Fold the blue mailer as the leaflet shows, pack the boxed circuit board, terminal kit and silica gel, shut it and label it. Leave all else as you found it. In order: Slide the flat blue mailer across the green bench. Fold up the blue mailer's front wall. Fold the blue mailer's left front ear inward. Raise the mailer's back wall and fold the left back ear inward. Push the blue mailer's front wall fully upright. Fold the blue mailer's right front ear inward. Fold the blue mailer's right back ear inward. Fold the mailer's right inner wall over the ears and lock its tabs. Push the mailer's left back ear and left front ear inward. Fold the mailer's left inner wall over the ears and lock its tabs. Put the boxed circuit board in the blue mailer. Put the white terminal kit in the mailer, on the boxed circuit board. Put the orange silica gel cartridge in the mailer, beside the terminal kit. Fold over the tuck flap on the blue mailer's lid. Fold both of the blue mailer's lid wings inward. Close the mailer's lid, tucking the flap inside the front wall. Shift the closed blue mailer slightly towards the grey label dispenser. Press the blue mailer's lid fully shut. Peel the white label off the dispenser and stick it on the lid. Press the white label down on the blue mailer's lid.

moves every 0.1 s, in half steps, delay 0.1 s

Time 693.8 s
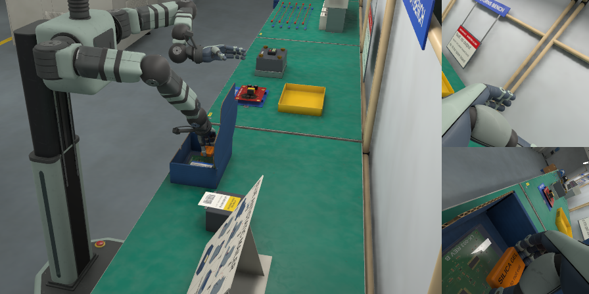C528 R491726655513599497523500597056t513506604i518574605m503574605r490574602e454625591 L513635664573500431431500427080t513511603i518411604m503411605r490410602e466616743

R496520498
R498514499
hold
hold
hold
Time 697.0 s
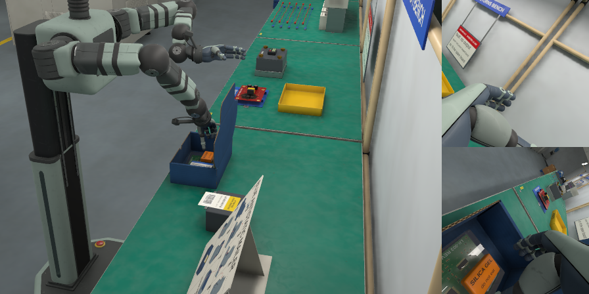C528 R491709655514599497523500597077t512495604i518583605m503584605r490584603e454610587 L513634664573500431431500427080t513511603i518411604m503411605r490410602e466615743

hold
hold
hold
hold
hold
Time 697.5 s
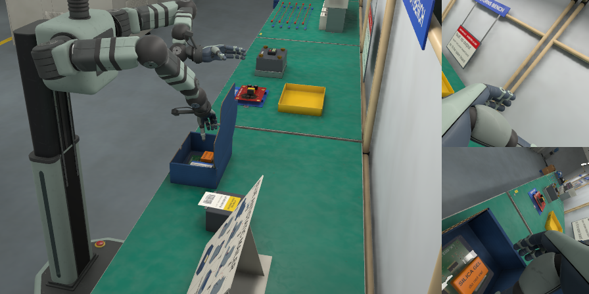C528 R491706655513599497523500597077t512495604i518583605m503584605r490584603e453609587 L513634664573500431431500427080t513511603i518411604m503411605r490410602e466615743

B495505500
B486515500
B475527501
B468534501
B467535502
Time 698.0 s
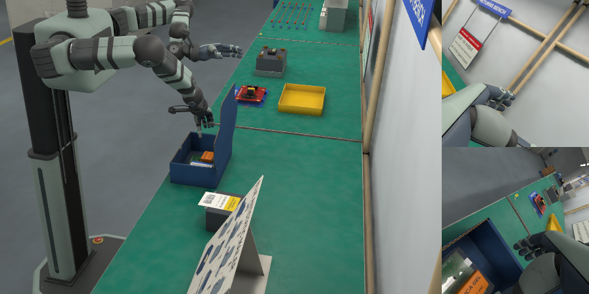C528 R484706665513599497522500597077t512495604i518583605m503584605r490584603e447608599 L507635675573500431431500427080t513511603i518411604m503411605r490410602e459616755

B473530501
B483519501
hold
hold
hold
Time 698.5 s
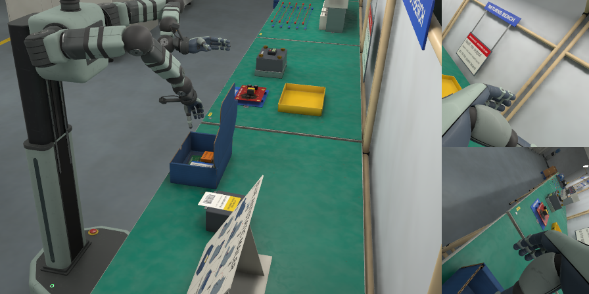C528 R478706677513599497522500598077t512495604i518583605m503584605r490584603e441609609 L501635686573500432432500427080t513511603i518411604m503411605r490410602e454616764

hold
hold
hold
hold
hold
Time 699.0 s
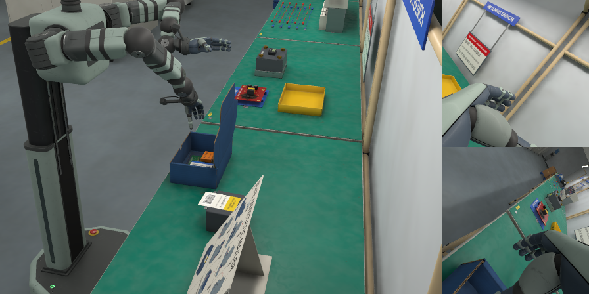C528 R478705678514599497522500598077t512495604i518583605m503584605r490584603e442609609 L500634688573500432432500427080t513511603i518411604m503411605r490410602e453615765

hold
hold
R496480476505524527500t500503500i500497500m500497500r500498500 L501510498490508517500t500495501i500507501m500503500r500503500
R496460454510550553500t500507500i500494500m500494500r500495500 L506522496478516536500t500492501i500511501m500506500r500507500
R498452439511562565500t500509500i500491500m500491500r500492500 L511526492477518544500t500489501i500512501m500509500r500509500e482452516
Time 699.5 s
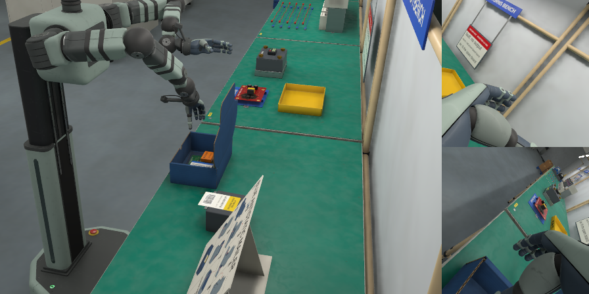C528 R478702672494600500539502592070t513498605i518580605m503581605r490582603e441607604 L502637686569504427429486432079t513507604i518418605m503414605r490414602e451614767

R497456437513562566500t500510500i500490500m500489500r500490500 L513526491480518546500t500490501i500510500m500510500r500510500e477440516
R497458437511562565500t500511500i500490500m500489500r500489500 L514522489482518547500i500510500m500511500r500510500
R496460438508562566500t500503500i500499500m500499500r500493500 L511524490483516550500t500497499m500511500r500511500
R497460441506562567500t500507500i500497500m500499500r500494500 L510524494485516550500t500497498i500506500m500511500r500511500
R495464440504562566500t500501500m500497500r500499500 L509522495485514550500t500493499i500504500m500505500r500505500
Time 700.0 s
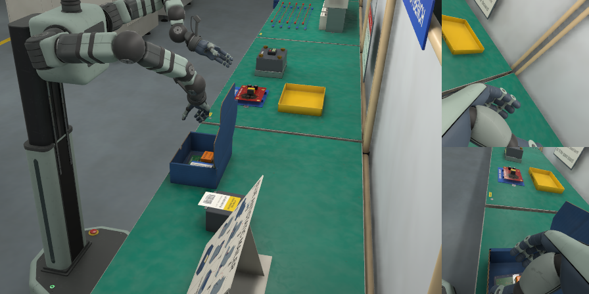C528 R476691657445579527574532559049t513509605i518570605m503571605r490569603e436607590 L505645683552518416435445448052t513496605i518431605m504430605r490430602e446606772

R493464441503560568500t500504500i500495500m500495500r500497500 L509522495484512552500t500494500i500501500m500501500r500504500
R494464439503558568500i500498500m500499500 L508520493484510552500t500495500i500505500m500502500
R502470439504560566500t500509499i500496500m500498500 L509518491484508552500t500499500i500501500m500502500r500501500
R510478436502564565500t500499500i500499500m500499500 L508520493482508551500t500497500
R517484437498564564500t500499500m500498500 L507522495482506551500t500493500i500503500m500502500
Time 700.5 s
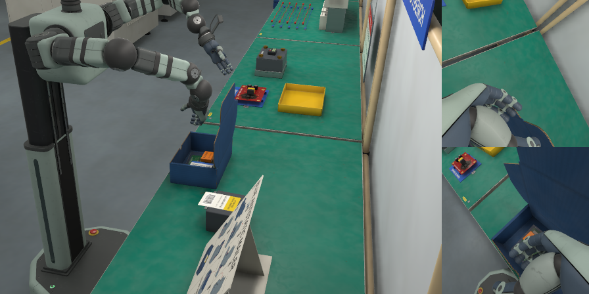C528 R476681642435538566563575519037t513516604i517565605m503567605r490566603e432611580 L508650682533526409466414463042t513489604i518435605m504434605r490434602e446605771

R523486438499564562500t500497500 L507522495482504551500t500499500i500499500m500501500
R525488439499564562500 L505522494483504550500t500499500i500499500
R524490436500564564500 L505522494481504549500t500501500
R525486439500562564500 L508522493480502550500
R525486439500562564500 L508524493480502550500
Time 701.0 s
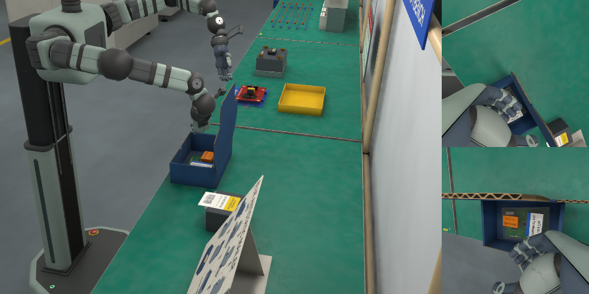C528 R484678626471509595512599494040t513513604i517565605m503566605r490566603e430615577 L511656680518522404509403479039t513487605i518435605m504435605r490434602e452606765

R524484441502562565500e513518519 L508526493482502551500
R522484440504560566500 L510528494482502551500
R524482441504560566500 L511532492484502552500
R524482441504558566500 L511534490487502551500
R525480439504558566500 L513538486490502553500
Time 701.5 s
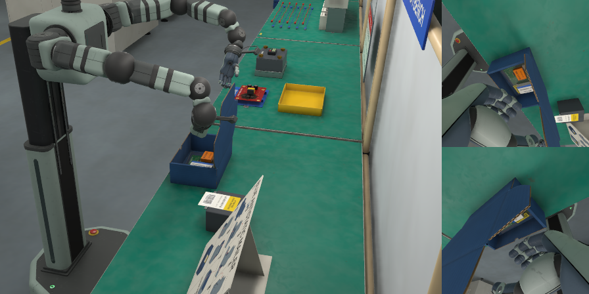C528 R494674609525505597452587508040t513513604i517565605m503565605r490566603e433619582 L514665678507515401554416491039t513487605i518435605m504435605r490434602e462612749

R523480442504554562500 L515536487493502548500
R510486465503534539500 L509520491498502528500
R499494488502514514500
hold
hold
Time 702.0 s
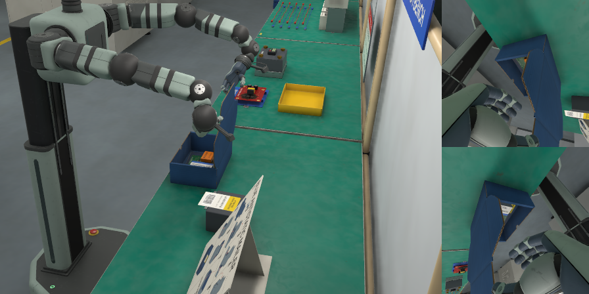C528 R498672601547514587432569526040t513513604i517565605m503565605r490566603e435620584 L516670676502515401571431491039t513487605i518434605m504435605r490434602e466617732

hold
hold
R495500502
R493500505
hold
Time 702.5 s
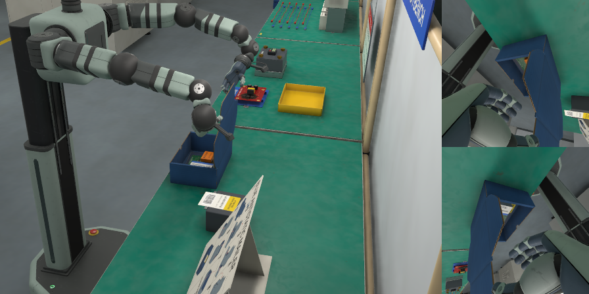C528 R498672601547514587432569526040t513513604i517565605m503565605r490566603e435620584 L517670676502514401571430492039t513487605i518434605m504435605r490434602e466617732

hold
hold
hold
R501498525499500497500 L490498475499500497500
R507498550498500495500 L485498453500500496500
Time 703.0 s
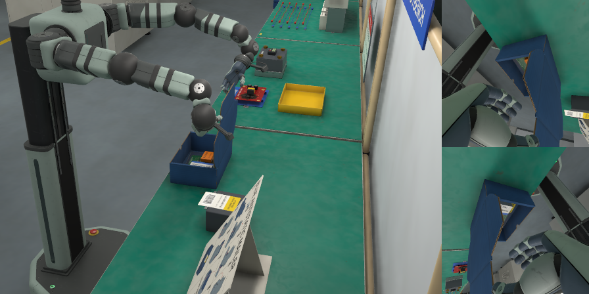C528 R499672603547514587433570525040t513513604i517565605m503565605r490566603e435620585 L516670675503514401571430492039t513487605i518434605m504435605r490434602e466617732

R508498562496498494500 L483498443499500493500
R509498555496498494500 L483498448500502491500
R504498537496500489500 L487498467502502487500
R499498517493500486500 L491496487501502485500
R495498506492498485500 L493496497501502485500
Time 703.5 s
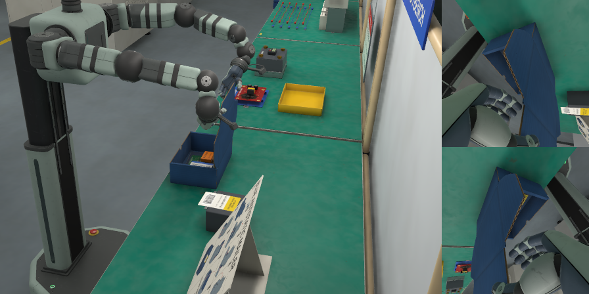C528 R501672614547514587439576521040t513513604i517565605m503565605r490566603e438621591 L514669664503514401563423491039t513487605i518434605m504435605r490434602e466617734

R492502507493498488500e500504500 L493496497501502485500
R492504507494498488500e486504464 L495498497501502483500
R495498506493498488500e473504441 L495498496501502483500
R496492503492498485500e469510439 L496496494501502483500
R493494505488498479500e460530435 L494496495502502477500
